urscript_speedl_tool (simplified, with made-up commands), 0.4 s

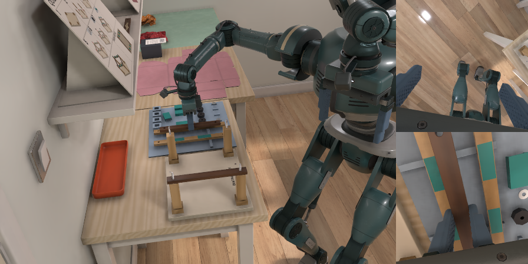R -91 776 1242, 0 100 0, -10 0 100, 21. L 267 442 667, 0 100 0, -65 0 76, 110. Base. Camera 840, -4 55 84, 100 8 0

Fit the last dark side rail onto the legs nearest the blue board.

right: speedl(in_tool([-0.023, -0.143, -0.186, -0.01, -0.01, 0.00]), a=5)
right: rq_move(255)
left: speedl(in_tool([0.000, 0.000, 0.000, 0.00, 0.00, 0.00]), a=5)
left: rq_move(0)
set_base([0.000, 0.000, 0.000])
